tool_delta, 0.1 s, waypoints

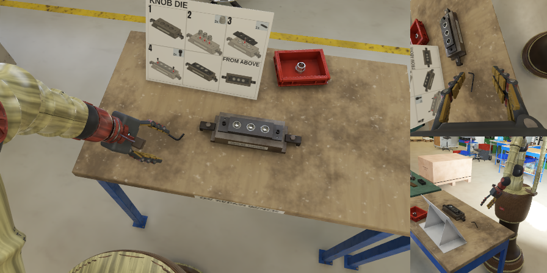R -154 813 416, 46 86 23, -38 42 -83, 70. Base. Camera 968, -2 88 47, 100 2 0

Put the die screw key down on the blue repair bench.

done
